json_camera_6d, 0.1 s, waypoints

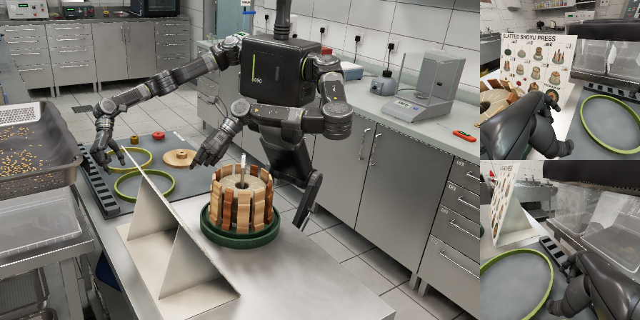R -443 23 1418, 42 88 22, -38 40 -83, 40, tips 15 9 125, 15 84 126, 6 44 75, -10 40 66, -21 39 60. L -143 5 1320, -56 65 51, 29 -42 86, 40, tips 15 -9 124, 15 -84 125, 6 -44 75, -10 -40 66, -22 -39 59. Base. Camera 741, 5 -89 -45
{"right": {"position": [-0.443, 0.023, 1.418], "rotation": [0.822, -0.269, -0.503, -0.381, 0.397, -0.835], "gripper": 0.040, "thumb": [0.015, 0.009, 0.125], "index": [0.015, 0.084, 0.126], "middle": [0.006, 0.044, 0.075], "ring": [-0.010, 0.040, 0.066], "little": [-0.021, 0.039, 0.060]}, "left": {"position": [-0.143, 0.005, 1.320], "rotation": [-0.774, -0.631, -0.050, 0.290, -0.424, 0.858], "gripper": 0.040, "thumb": [0.015, -0.009, 0.124], "index": [0.015, -0.084, 0.125], "middle": [0.006, -0.044, 0.075], "ring": [-0.010, -0.040, 0.066], "little": [-0.022, -0.039, 0.059]}, "base": [0.000, 0.000, 0.000]}

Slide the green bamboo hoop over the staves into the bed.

{"right": {"position": [-0.443, 0.022, 1.417], "rotation": [0.827, -0.263, -0.498, -0.375, 0.403, -0.835], "gripper": 0.040, "thumb": [0.015, 0.009, 0.124], "index": [0.015, 0.084, 0.126], "middle": [0.006, 0.044, 0.075], "ring": [-0.010, 0.039, 0.065], "little": [-0.021, 0.039, 0.060]}, "left": {"position": [-0.213, 0.046, 1.369], "rotation": [-0.840, -0.506, -0.195, 0.059, -0.443, 0.895], "gripper": 0.040, "thumb": [0.015, -0.009, 0.124], "index": [0.015, -0.084, 0.125], "middle": [0.006, -0.044, 0.075], "ring": [-0.010, -0.040, 0.066], "little": [-0.021, -0.039, 0.059]}, "base": [0.000, 0.000, 0.000]}
